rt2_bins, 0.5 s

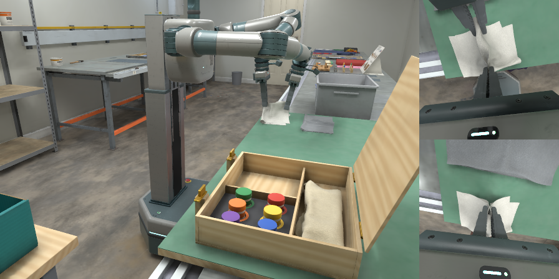R 539 14 67, -19 -1 -98, 5 -100 0, 10. L 432 7 74, 14 0 -99, -2 -100 -1, 3. Base. Camera 688 -1529 447, -32 88 -35, 94 34 1

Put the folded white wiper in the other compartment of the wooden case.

0 128 128 128 128 128 128 242 128 128 128 128 128 128 254 128 128 128
